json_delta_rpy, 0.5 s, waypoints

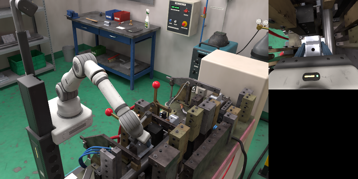R 64 -617 1145, 50 7 -86, 3 -100 -6, 54. Base. Camera -597 -1150 1933, 64 58 -51, 68 -73 2

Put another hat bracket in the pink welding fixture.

{"arm": {"position": {"x": 7.7, "y": 2.3, "z": -28.0}, "rotation": {"roll": 2.6, "pitch": 0.1, "yaw": 0.0}, "grip": 0.40}}
